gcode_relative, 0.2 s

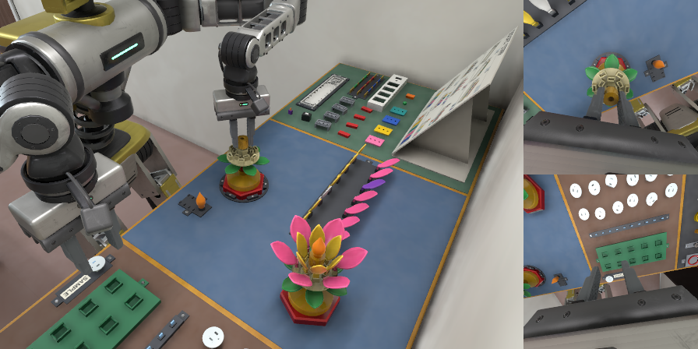R 300 -330 237, 0 0 -100, -21 -98 0, 38. L 309 88 138, 0 0 -100, -80 -60 0, 24. Base. Camera 607 -522 633, -28 69 -66, 92 39 1

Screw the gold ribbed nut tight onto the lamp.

T2 G91 G1 X0.0 Y0.0 Z0.0 A0.0 B0.0 C1.2 S15.8
